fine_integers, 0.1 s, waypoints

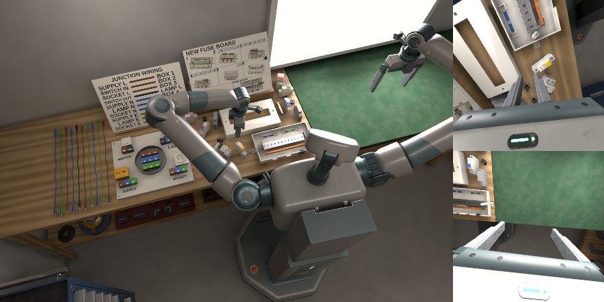R 416 -451 350, 0 0 -100, 0 -100 0, 128. L 466 184 117, 0 4 -100, -98 19 1, 30. Base. Camera -303 347 1408, 46 -6 -88, -19 -98 -3
41604,-45134,35044,-31382,0,24,12800,46642,18354,11686,-19868,24010,583,3048,0,0,0

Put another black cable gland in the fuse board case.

41623,-45048,35095,-31405,0,17,12800,49941,26832,5413,-19242,24810,38,3048,28,-63,5
